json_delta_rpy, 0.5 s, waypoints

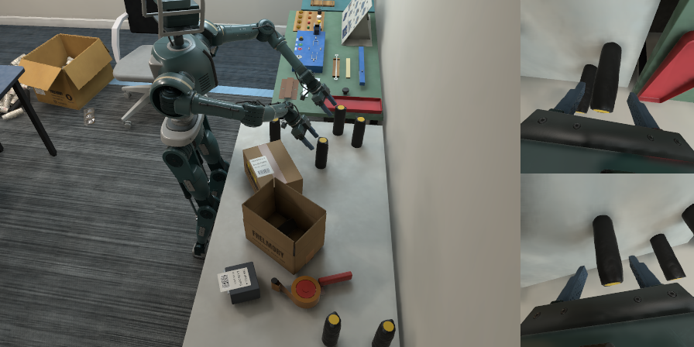R 590 -10 147, 65 -11 -75, 17 99 0, 76. L 664 241 146, 64 -14 -75, 21 98 0, 76. Base. Camera 623 -1464 1496, -13 67 -73, 99 16 -4

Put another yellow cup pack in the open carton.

{"right": {"position": {"x": 40.9, "y": -6.5, "z": -62.2}, "rotation": {"roll": -1.5, "pitch": -8.4, "yaw": 0.3}, "grip": 0.64}, "left": {"position": {"x": 39.8, "y": -9.5, "z": -62.4}, "rotation": {"roll": -2.3, "pitch": -8.5, "yaw": 0.1}, "grip": 0.67}, "base": {"forward": 0.0, "left": -0.1, "turn_left": 0.0}}
